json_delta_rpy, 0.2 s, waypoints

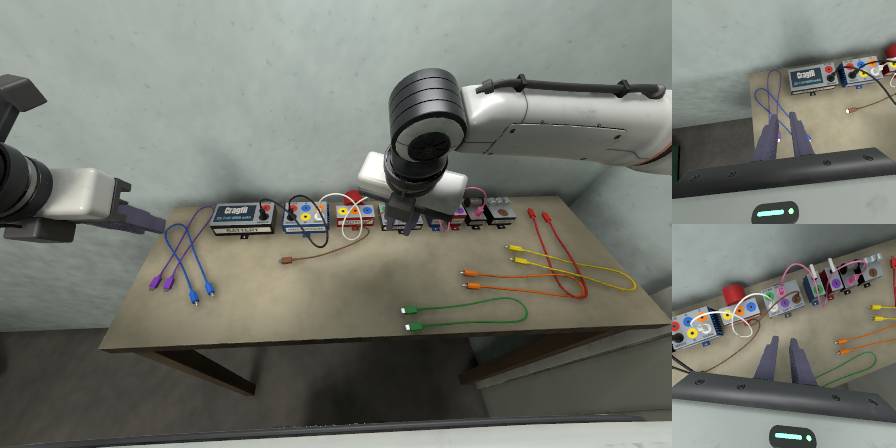R 436 -133 987, 29 -16 -94, -46 -89 1, 21. L 411 291 1036, 47 1 -88, 0 -100 -1, 21. Base. Head -2 50. Camera 147 -3 1338, 65 -3 -76, -4 -100 0

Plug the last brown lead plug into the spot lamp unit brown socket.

{"right": {"position": {"x": -5.8, "y": 24.5, "z": 0.3}, "rotation": {"roll": 2.2, "pitch": 4.2, "yaw": -13.4}}, "left": {"position": {"x": -0.3, "y": -0.1, "z": -0.2}, "rotation": {"roll": -0.1, "pitch": 0.0, "yaw": 0.0}}}
